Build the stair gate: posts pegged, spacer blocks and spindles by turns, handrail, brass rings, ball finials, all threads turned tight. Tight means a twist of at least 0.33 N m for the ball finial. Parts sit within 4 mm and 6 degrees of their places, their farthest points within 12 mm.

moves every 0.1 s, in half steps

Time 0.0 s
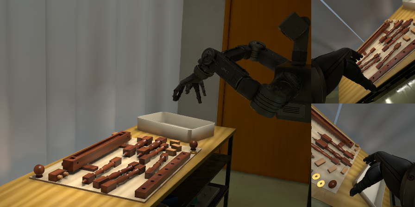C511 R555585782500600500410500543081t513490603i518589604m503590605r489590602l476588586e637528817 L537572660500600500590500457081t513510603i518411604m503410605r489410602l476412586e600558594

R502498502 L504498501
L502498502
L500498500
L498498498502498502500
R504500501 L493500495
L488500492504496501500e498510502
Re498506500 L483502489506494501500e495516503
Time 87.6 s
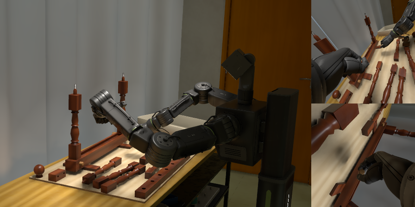C511 R480640751454557568425517436010t513527604i520548605m505552605r491536549l481535544e566583781 L458603664522592533536524410000t529445586i517465554m504466554r492468550l482469546e512602586

B511453432
B511456435
Rt502507498 B510462444
B507472458
B504484476
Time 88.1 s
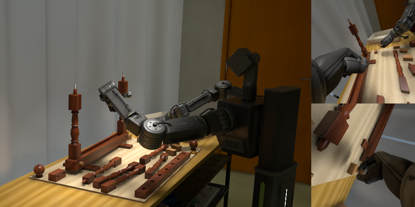C511 R505640795468557576414517452010t513527604i520548605m505552605r491536549l481535544e596583808 L466603713528592528517524404000t529445586i517465554m504466554r492468550l482469546e503602629

hold
hold
hold
hold
hold
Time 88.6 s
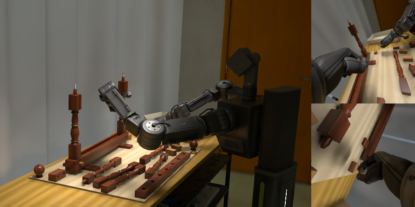C511 R505640795469557576414517452010t513528604i520548605m505552605r491536549l481535544e598583810 L465603713528592528517524404000t529445586i517465554m504466554r492468550l482469546e502602632

hold
hold
hold
hold
hold
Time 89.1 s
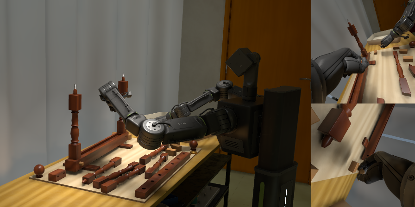C511 R505640795469557576414517452010t513528604i520548605m505552605r491536549l481535544e598583810 L465603713528592528517524404000t529445586i517465554m504466554r492468550l482469546e502602632

hold
Lt500501501i500502502
Lt499510509i500506518m500501509
Lt495530519i501492542m500493532r500500502l500500501
Lt492551518i503461549m500470547r500499504l500499502
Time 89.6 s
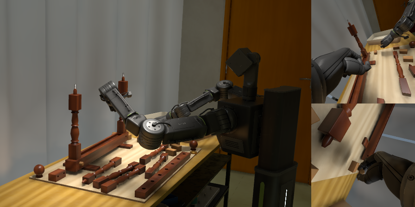C511 R505640795469557576414517452010t513528604i520548605m505552605r491536549l481535544e598583810 L466603713528592528517524404000t528463600i517468583m503466574r492468551l481469546e502602632

Lt486552509i504445535m502450541l501499503
Lt488539500i502452510m503454521r500499503l501499503
Lt491520496m500468504r500499503l501499503
Li500491497
Li500497499
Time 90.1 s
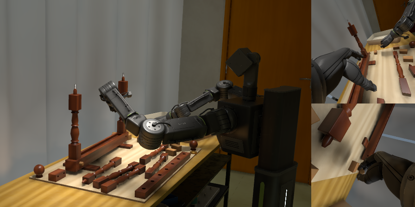C511 R505640795469557576414517452010t513528604i520548605m505552605r491536549l481535544e598583810 L466603713528592528517524404081t514510603i520413605m506412605r492467555l482467550e502602632

Lm499498500
Lt499501500
hold
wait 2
R495498495498490502500 L502512528496494499500e493502514
R485498489497478503500t501511496i498493497m500497499r500500499 L502528557491486496500e484504530
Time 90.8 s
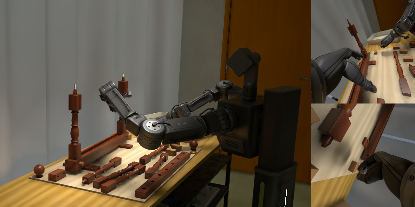C511 R505640795468557576414517451010t513528604i520548605m505552605r491536549l481535544e598583810 L465603714528592528518524404081t512511603i520411604m505411605r492467556l482467550e502602632

R474500485493466506500t501512496i498492497l501500499 L502546592486478493500e475512553
R468500483491458506500m500496499 L500558615483472489500e469520572
R463502479492454508500t501512496i498491497l500500499 L499564627481470490500e467520585
R462500478492452508500t502514495m500494498r500501499 L500566633481468490500e468522597
R460500476492450508500t502516495i498490496 L500566633481468490500
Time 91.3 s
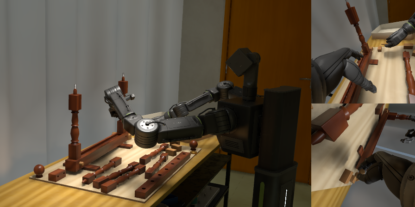C511 R497640791447558562430511430009t512529604i520547605m505552605r491536548l481535543e599584811 L465614735530593522535511407081t512511603i520411604m505411605r492467556l482467550e496605645

R460500476490450508500t503516494m500493497 L501566635481466490500
R460500476490450508500 L499566635481466490500
R458502478490450508500t502515494m499490496 L496566634482468492500
R453514484492454508500 L479564629484472493500
R449524491493460508500t501513495i498496498m500488495 L459560622487478495500
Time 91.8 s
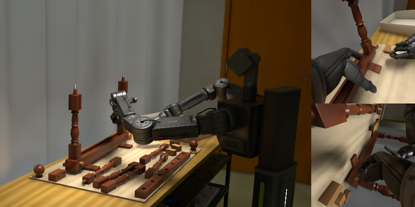C511 R488641786427558536457503410004t514532603i519542603m505554606r491536547l481535543e593580805 L464628761533593517554496416081t512511603i520411604m505411605r492467556l482467550e493608669

R458530497495472505500t500508498i499500500m500490496e448524460 L440552607
R469530501 L432548593
R482524502 L454552571
R490520502t499508497m500490496 L483558553
R492516502 L504558536
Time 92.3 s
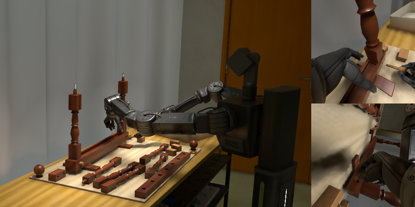C511 R481647785422558526469500405004t514532603i519543603m505554606r491536547l481535543e586584800 L454639779534593515559491419081t512511603i520411604m505411605r492467556l482467550e497606695

R494512501 L509552525500498502500
Re498518498 L510536516
Ri500501500
Ri500498499
hold
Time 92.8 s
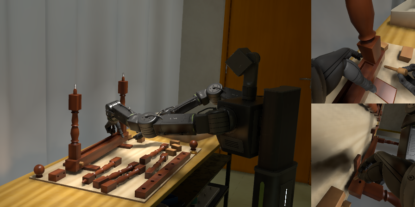C511 R480649786422557526468500405004t513532603i519542603m505553606r491536547l481535543e585587800 L455646783534593515559492420081t512511603i520411604m505411605r492467556l482467550e499609698

hold
Rt500509497m500490496
hold
hold
Rt499510497i500498500
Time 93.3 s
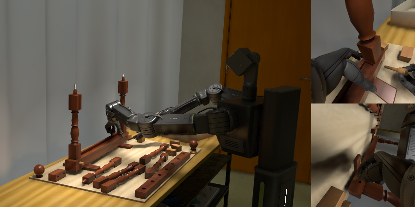C511 R480649786422557526468500405003t513531603i519542603m506553606r491536547l481535543e585587800 L454646783533593515559492420081t512511603i520411604m505411605r492467556l482467550e499609698

hold
Rt499511496m499489495 L503496497
Rt500512496i499497499
Rm499488495
hold
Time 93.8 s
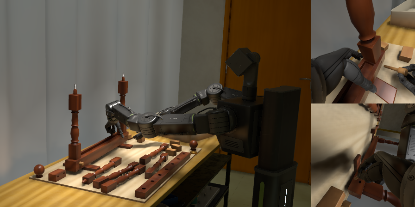C511 R480649786422557526468500405002t513532604i519540603m505553606r491536547l481535543e585587800 L454645783533593515559492420081t512511603i520411604m505411605r492467556l482467550e499609698

Rt500513495i499497499
Rm500488495
Rt500514495m500487495
R500500498500504502500
R498500498501510506500
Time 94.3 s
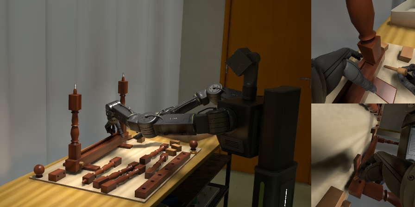C511 R479649786422557527468500405002t513531604i518540603m507553606r491536547l481535543e585587800 L454645783533593515559492420081t512511603i520411604m505411605r492467556l482467550e499609698

R494502499502516510500
R492502500505520511500t500515494i500496498m498487494
R492500502504518509500
hold
R500498502
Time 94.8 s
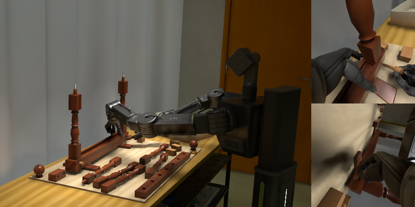C511 R478649786423552536458500409002t513532604i519539603m505553606r491536547l481535543e587594802 L454645783533593515559492420081t512511603i520411604m505411605r492467556l482467550e499609698

hold
hold
hold
R500494500 L506498499
R497490503 L508498498
R495490503m499486493 L510500498
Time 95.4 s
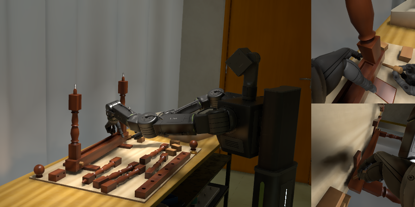C511 R477649786423552536457500410002t513532604i519539603m505553606r491536547l481535543e587594802 L455645783533593515559492420081t512511603i520411604m505411605r492467556l482467550e499609698

R495494503 L510500500
R495496503 L510500500
R493498504t501514494m500490496 L510498498
R492498502m500498500 L514498497
R494498501t501496503i500502502m501505504r500497508l501498507 L515496495
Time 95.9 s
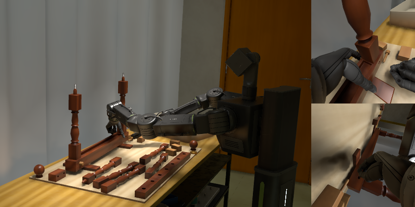C511 R475648787423552536457500410000t512537602i520541604m505543602r491536547l481535543e586593801 L456646783533593515559492420081t512511603i520411604m505411605r492467556l482467550e498610696

Rt501498503i500501502m501500503
Rt500500502r500498507
Rm500499500
Rt501509497i499495498m499496498r500501500l501500500
Rt502514495i498493497m499494497r500500498l500500498
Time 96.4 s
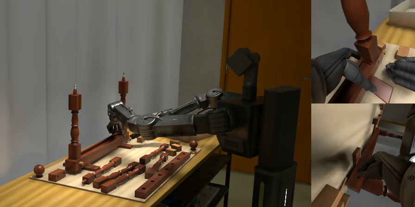C511 R475648787423552536457500410000t512536604i520541605m505544605r491534555l482533550e585593800 L457646782533593515559492420081t512511603i520410604m505411605r492467556l482467550e498611695

Rt502517493i497492497m499492497l501500498 Li501502501
Rt501507498i499497499m500497499r500500498l501500498
R506494499t501503499i499498499m500499499r500500498l501500498 L503494495
R513486495t501502499i500498499m500499499r500500498l500500498 L500480490
R521474493t501503499r500501498l500501499 L498464480
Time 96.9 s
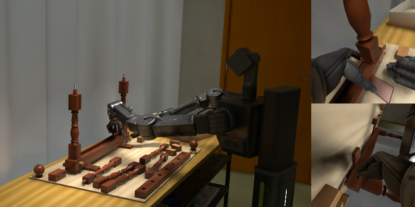C511 R475647787423552536457500410000t511536604i519540605m505543605r492534552l482533546e585592800 L457644782533593515559492420081t512511603i520411604m505411605r492467556l482467550e498610694

R530464489i501500500r500501500 L494448471
R540456497494508499500r500501500 L503442458
R556448521478526494500i500501500 L535448445i499499500
R571444544461546490500 L571458431
R583438562448560489500 L599468421
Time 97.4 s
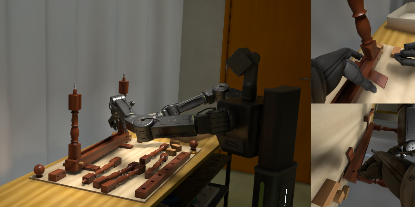C511 R485638790430559541444491418000t512536605i520540605m505543605r492535551l482534546e594587808 L462635772533593516560492420081t512511603i520412605m505411605r492467556l482467550e495609684

R589438571442568488500 L606466411500502500500e491504375
R592440576440572487500 L595460399504508501500
R591446578439572485500 L570452389507514503500
R591454578439574485500 L533440380513524505500
R590464576439574485500e571484525 L502434377516530509500
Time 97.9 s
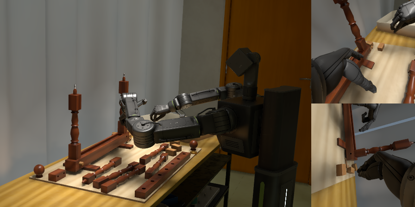C511 R502629804454579540414472457000t512536605i520540605m505543605r492535551l482534546e612586817 L475627754532593517555497417081t512511603i519412605m505411605r492467556l482467550e494609658

R591474578439574485500t501504498i501501500e570484522 L481428375521534510500
R590484576439574485500e567488518 L473426375521536512500
R591494578439574485500e563494515 L471424375521536512500
R588502575442572486500m500498499e556498512 L469426378521536514500
R583506570444568486500 L471430388521532512500
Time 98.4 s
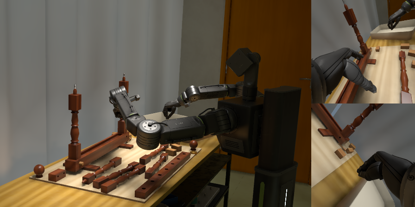C511 R522626819481597517405477521000t512536604i520540605m505543605r492535551l482534546e626584821 L470612727529593524532515406081t512511603i519412605m505411605r492467556l482467550e499604638

R573506562450560488500 L476438399519530510500
R561506552459548491500 L480450416514524509500
R545504539472536492500 L486462437511518506500
R530502524482522494500 L492478463
L498488482502506502500
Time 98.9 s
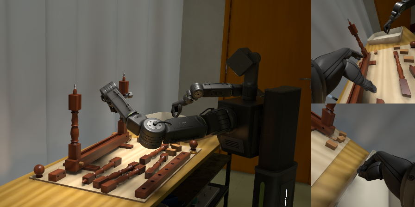C511 R532628827488599498414491550000t512536604i520540605m505543605r492535551l482534546e633585822 L466604714528592529518524405081t512511603i519412605m505411605r492467556l482467550e503601631

R507500503
Rr500500499
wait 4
L502500502
hold
hold
hold
L502498500
hold
hold
Ri500502501
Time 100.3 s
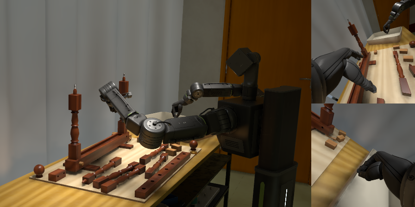C511 R533628827489599497415492552000t512536604i520540605m505543605r492534551l482534546e633585822 L466603713528592528517524404081t512511603i519412605m505411605r492467556l482467550e502601631

Rt500495501i501511503m500495495
Rt500481503i501527504m499489482r500500501
Rt498466502i497539500m499490469r500500502l500500501
Rt498466500i493536497m500498465r500500503
Rt501472497i494523496m501504476l500500501
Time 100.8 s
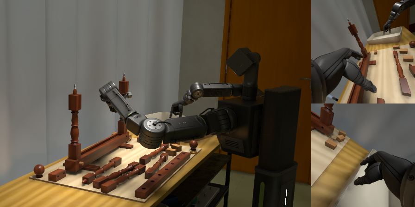C511 R533628827489599497415492552034t511507607i518576608m504532574r492534552l482534547e633585822 L466603713528592528517524404081t512511603i519412605m505411605r492467556l482467550e502601631

Rt502482496i496514496m501504489l500500501
Ri497506498r500500502l500500501
Rl500500501
Rm500500499l500500501
hold
hold
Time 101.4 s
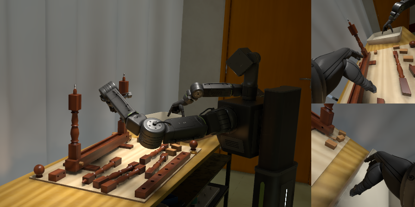C511 R533628827489599497415492552061t512489603i513589604m505536562r492534555l482534549e633585822 L466603713528592528517524404081t512511603i519412605m505411605r492467556l482467550e502601631

B500502506
Rl500499501 B498507520
B497514538
B495520553
B494523562
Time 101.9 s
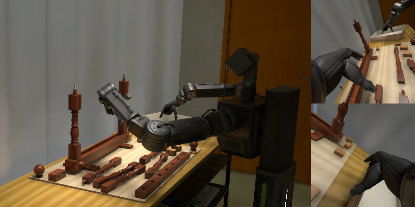C511 R518628815489599496410492544061t512489603i513589604m505536562r492534555l482533550e619585819 L463603695525592530526524406081t512511603i519412605m505411605r492467556l482467550e507601616

Rl501500500 B493525567
B494524566
B495521559
B496517546
B497511530
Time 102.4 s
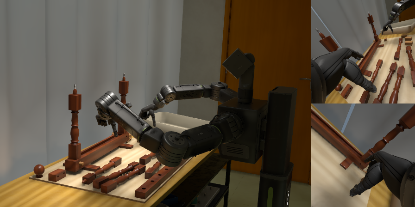C511 R489628778491599494403492523061t512489603i513589604m505536562r492534555l482533550e587585805 L461604649518592536546524415081t512511603i519412605m505411605r492467556l482467550e522601583

hold
hold
hold
hold
hold
